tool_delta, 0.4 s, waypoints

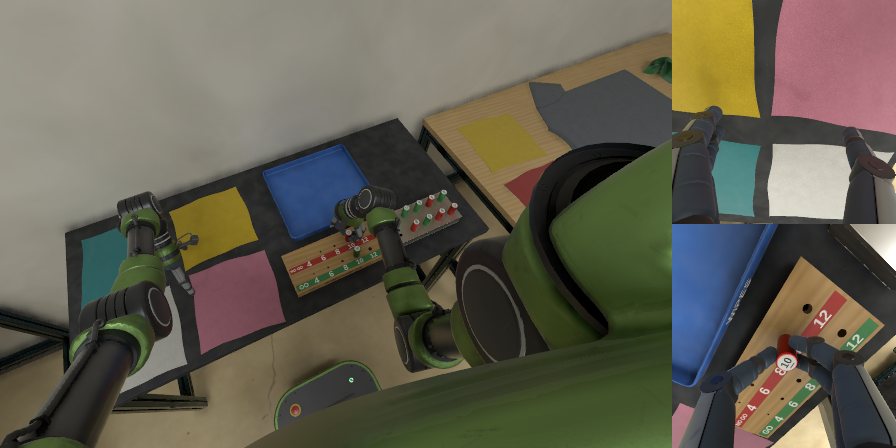R 39 872 472, 0 100 -1, 90 -1 -43, 12, tips 0 -15 144, 12 14 146, -12 15 146. L -444 860 347, 0 100 0, 43 0 -90, 126, tips 0 75 145, 12 -74 147, -12 -74 147. Base. Camera 945, 0 86 50, 100 0 0

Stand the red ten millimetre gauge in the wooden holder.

R500500507499499500488t500513495i500488496m500488495 L500500500500500500500 B500500500
